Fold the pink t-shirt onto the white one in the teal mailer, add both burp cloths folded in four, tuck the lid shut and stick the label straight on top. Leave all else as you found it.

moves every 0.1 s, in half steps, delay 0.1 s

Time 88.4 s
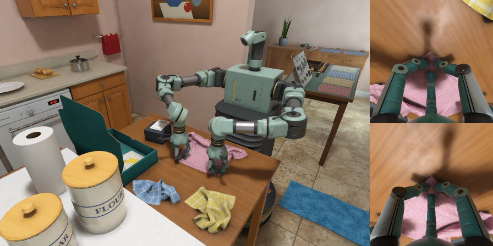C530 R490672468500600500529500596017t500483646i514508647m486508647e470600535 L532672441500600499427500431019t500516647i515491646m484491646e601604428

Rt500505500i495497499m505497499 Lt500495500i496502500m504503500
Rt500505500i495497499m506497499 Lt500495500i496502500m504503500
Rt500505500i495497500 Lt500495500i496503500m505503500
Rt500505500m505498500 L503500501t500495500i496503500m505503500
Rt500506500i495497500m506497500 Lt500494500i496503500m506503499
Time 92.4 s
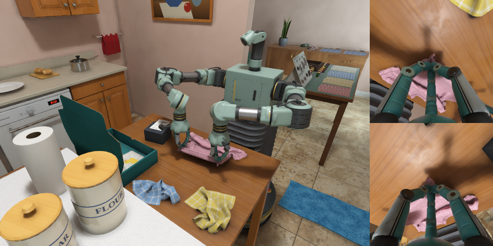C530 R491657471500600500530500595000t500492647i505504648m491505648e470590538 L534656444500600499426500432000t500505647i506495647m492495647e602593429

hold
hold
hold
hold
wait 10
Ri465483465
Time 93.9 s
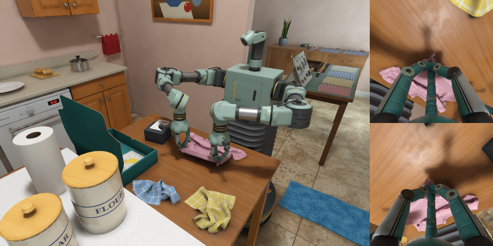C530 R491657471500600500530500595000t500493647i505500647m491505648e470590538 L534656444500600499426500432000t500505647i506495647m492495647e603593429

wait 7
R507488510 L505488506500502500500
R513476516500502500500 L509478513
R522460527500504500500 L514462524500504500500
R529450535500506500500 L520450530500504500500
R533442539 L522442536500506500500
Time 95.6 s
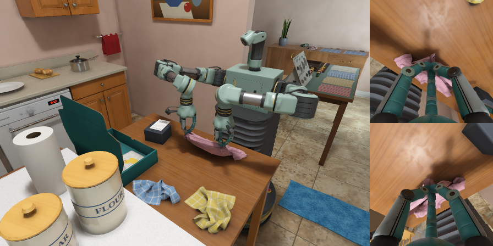C530 R500641482500600499535501594000t500493647i506500647m492506648e469581545 L539641453500600500423500437000t500505647i506495647m492495647e605584430

R534436541500506500500 L526438538500506500500
R533436539 L526438538
R533436539 L529436539
R533436539 L529436539
R531438540 L530436538
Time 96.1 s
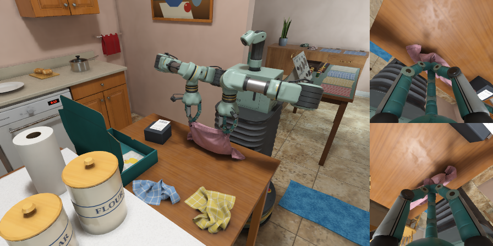C530 R506629490500600499538501592000t500493647i506500647m492506648e469574549 L544628461500600500421499439000t500505647i506495647m492495647e608576431

R531436540 L530436538
R530436538 L530436538
R530436538 L530436538
R530436538 L531436540
R530436538 L531436540
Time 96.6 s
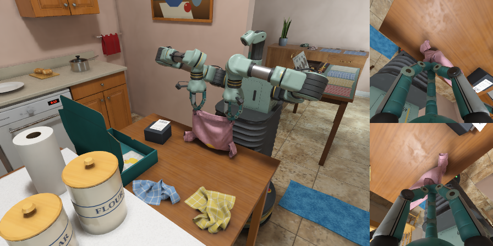C530 R512616497500600499538501592000t500493647i506500647m492506648e471566554 L550615469500600500421499439000t500505647i506495647m492495647e610567434

R532434538 L530436538
R530434538 L530436538
R530434538 L530434538
R530436537 L530434538
R530434537 L530434538e505466520
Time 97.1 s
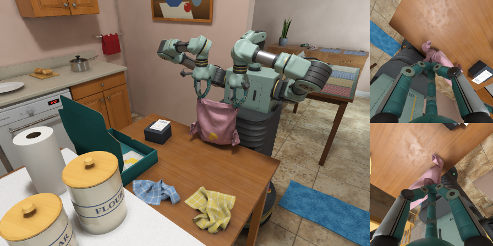C530 R518603505500600499538501592000t500493647i506500647m492506648e474559558 L556603476500600500421500439000t500505647i506495647m492495647e613559438

R530434537 L530434537
R530434537 L530434537
R530436537 L529436535
R525444532 L525444532
R520454526 L520456526
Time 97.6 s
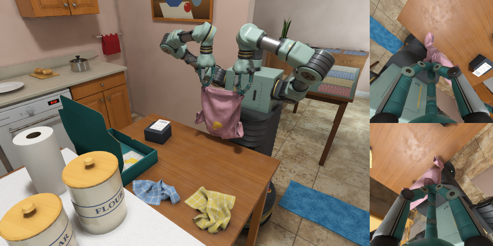C530 R524590512500600499538501592000t500493647i506500647m492506648e478551562 L562590483500600500421500439000t500505647i506495647m492495647e615551442

R513470516 L513472516
hold
hold
hold
hold
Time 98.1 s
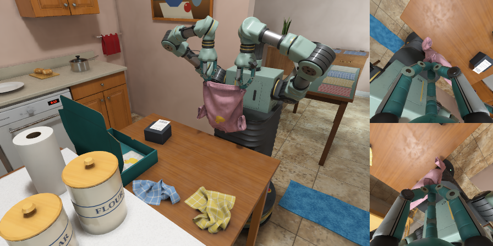C530 R525586514500600500538500592000t500493647i506500647m492506648e481548564 L564585486500600500421500439000t500505647i506495647m492495647e616548445

hold
hold
hold
hold
hold
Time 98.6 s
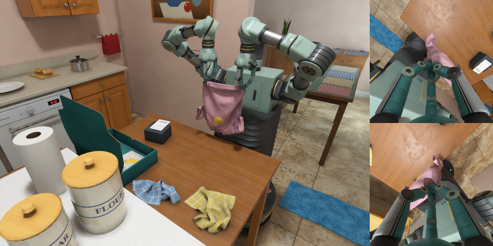C530 R525585515500600500538500592000t500493647i506500647m492506648e481548564 L564585486500600500421500439000t500505647i506495647m492495647e616547445

hold
R503498501
hold
hold
hold
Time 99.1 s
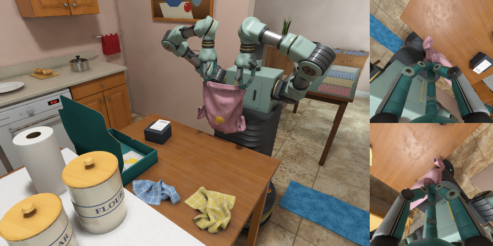C530 R525586514500600500538500592000t500493647i506500647m492506648e481548564 L564585486500600500421500439000t500505647i506495647m492495647e616548445

hold
hold
hold
hold
hold
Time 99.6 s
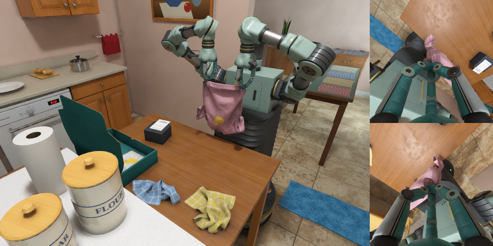C530 R525586514500600500538500592000t500493647i506500647m492506648e481548564 L564585486500600500421500439000t500505647i506495647m492495647e616548445

hold
hold
hold
hold
hold
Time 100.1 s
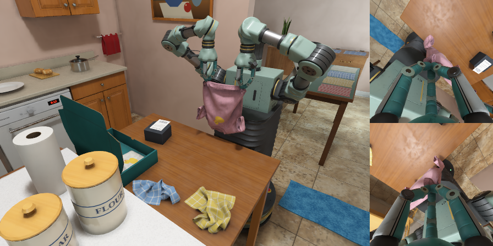C530 R525586514500600500538500592000t500493647i506500647m492506648e481548564 L564585486500600500421500439000t500505647i506495647m492495647e616548445

hold
hold
hold
hold
hold
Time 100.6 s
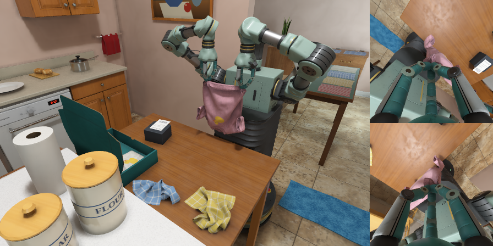C530 R525586514500600500538500592000t500493647i506500647m492506648e481548564 L564585486500600500421500439000t500505647i506495647m492495647e616548445

hold
R504508504 L504508504
R505520506 L505520506
R506538508 L508538507
R505550506e483524493 L507550505
R503558501 L503558501
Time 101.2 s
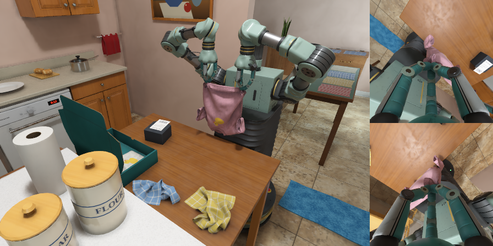C530 R526588515500600500538500592000t500493647i506500647m492506648e479549564 L564588487500600500421500439000t500505647i506495647m492495647e615549444

R497560495 L497560495
R489556483 L489556483
R482550473 L482550473
R476544465 L477544467
R472542462 L473542464
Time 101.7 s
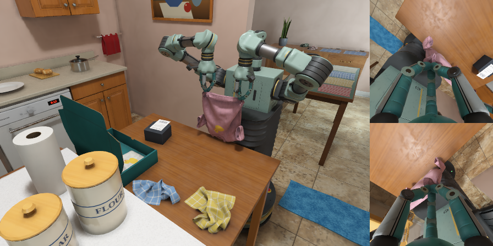C530 R524600513500600500538500592000t500493647i506500647m492506648e475555561 L563600484500600500421500439000t500505647i506495647m492495647e613557439

R472542462 L472542462
R473544464 L473544464
R474544466 L475544463
R476544465 L475544463
R475544463 L475544463
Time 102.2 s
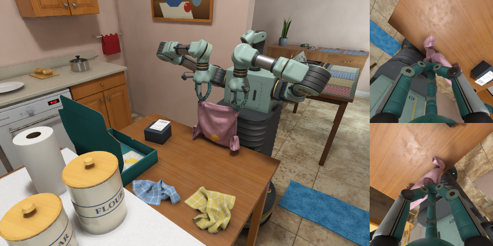C530 R518610505500600500538500592000t500493647i506500647m492506648e473561558 L557609477500600500421500439000t500505647i506495647m492495647e612563436

R475544463 L475544463t500470477
R472544462 L475544463
R473544464 L475544463
R473542464 L473542464
R473542464 L473542464
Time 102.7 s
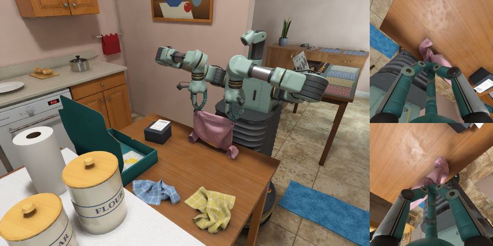C530 R512619498500600500538500592000t500493647i506500647m492506648e471567554 L551619469500600500421500439000t500504647i506496647m492495647e610569433

R473542464 L473542464
R472542462 L472542462
R472542462 L474544462
R472542462 L474542462
R473542464 L475542463
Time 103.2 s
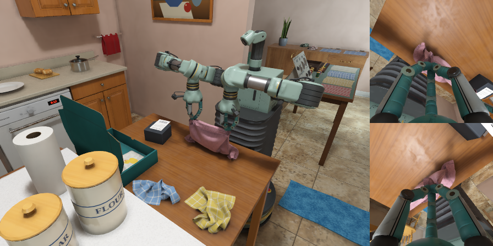C530 R506628490500600500538500592000t500493647i506500647m492506648e470572550 L545628461500600500421500439000t500504647i506496647m492495647e608575431

R473542464 L475542463
R473542464 L473542464
R472542462 L472542462
R472542462 L472542462
R472542462 L471542461
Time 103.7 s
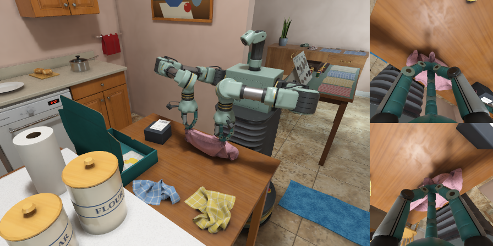C530 R500638482500600500538500592000t500493647i506500647m492506648e469578545 L539637453500600500421500439000t500504647i506496647m492495647e605581430

R470542463 L473542460
R470540462 L473540460
R471540461 L472540462
R472540462 L472540462
R472540462 L472540462
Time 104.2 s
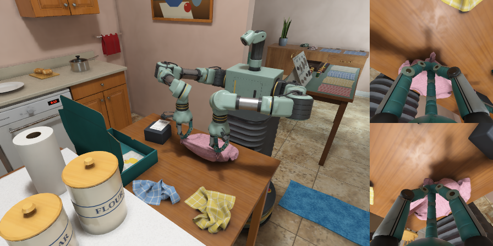C530 R494647474500600500538500592000t500493647i506500647m492506648e470583540 L533646445500600500421500439000t500504647i506496647m492495647e602586430

R470540463 L474540462
R472540462 L472540462
R472542462 L472542462
R473542464 L475544463
R473544464 L475546463
